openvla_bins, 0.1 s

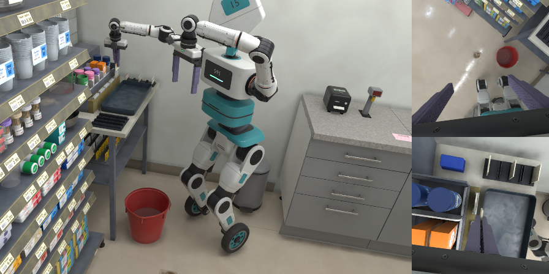R -557 -456 2250, -10 78 62, 99 15 -4, 3. L -93 -224 1534, -12 86 49, -62 -45 64, 128. Base. Camera 952, 12 -86 -49

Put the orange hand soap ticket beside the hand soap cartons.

123 137 120 128 128 128 0 128 128 128 128 128 128 255 128 128 128
